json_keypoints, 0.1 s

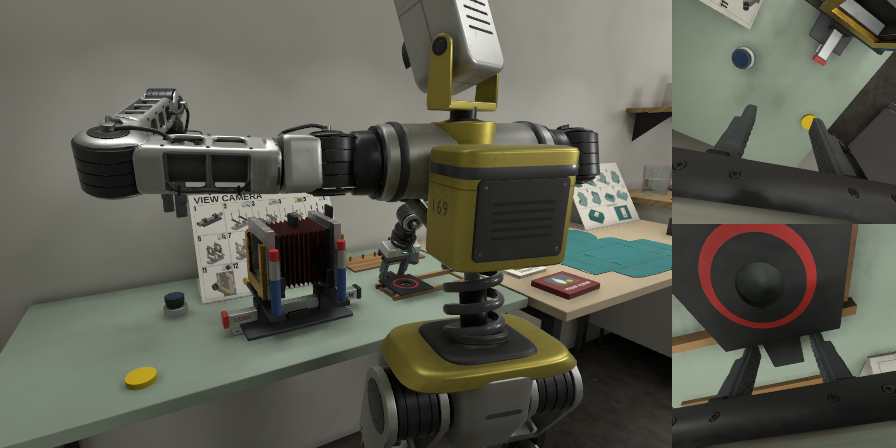R 468 -51 20, 36 9 -93, -23 97 0, 55. L 300 500 285, 0 0 -100, -87 -50 0, 59. Base. Camera -550 344 450, 95 -21 -24, -22 -98 -1
{"right": {"points": [424.5, -61.5, 131.0, 476.6, -87.9, 19.7, 459.3, -14.8, 19.6]}, "left": {"points": [300.2, 499.1, 405.1, 265.7, 479.8, 285.1, 334.5, 519.6, 285.2]}, "base": [0.0, 0.0, 0.000]}

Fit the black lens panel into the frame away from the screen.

{"right": {"points": [425.1, -61.5, 129.1, 477.4, -87.6, 17.8, 460.0, -14.6, 17.8]}, "left": {"points": [300.1, 499.1, 405.2, 265.7, 479.7, 285.1, 334.4, 519.5, 285.2]}, "base": [-0.1, 0.0, 0.000]}
